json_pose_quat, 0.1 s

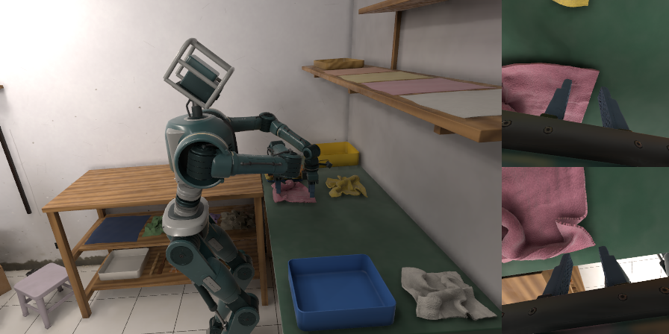R 341 177 81, 0 8 -100, -5 -100 -8, 40. L 497 163 50, 1 7 -100, -11 -99 -7, 40. Base. Camera 155 -1166 723, 4 93 -36, 99 -8 -7
{"right": {"position": [0.341, 0.177, 0.081], "rotation": [0.038, -0.999, 0.023, 0.003], "gripper": 0.040}, "left": {"position": [0.497, 0.163, 0.050], "rotation": [0.034, -0.998, 0.054, -0.003], "gripper": 0.040}, "base": [0.000, 0.000, 0.000]}

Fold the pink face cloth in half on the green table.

{"right": {"position": [0.341, 0.178, 0.075], "rotation": [0.038, -0.999, 0.022, 0.002]}, "left": {"position": [0.497, 0.161, 0.048], "rotation": [0.037, -0.997, 0.066, -0.003]}}
